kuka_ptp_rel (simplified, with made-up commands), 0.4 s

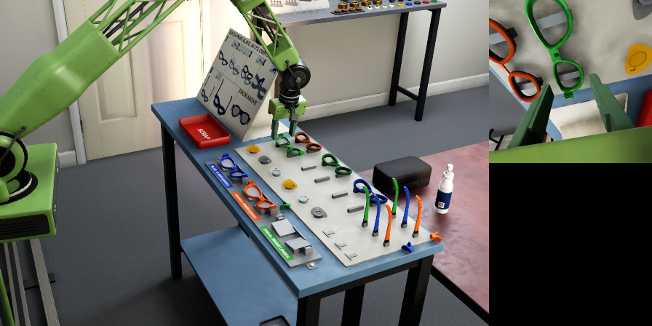R joints -15 50 96 20 35 78, 879 266 892, -3 19 -98, -98 -18 0, 55. Torso joints 699. Base. Camera 342 -1297 1705, 22 85 -49, 97 -25 1

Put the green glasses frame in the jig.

PTP_REL {A1 -0.21, A2 1.37, A3 -0.05, A4 0.68, A5 -1.26, A6 -0.61}
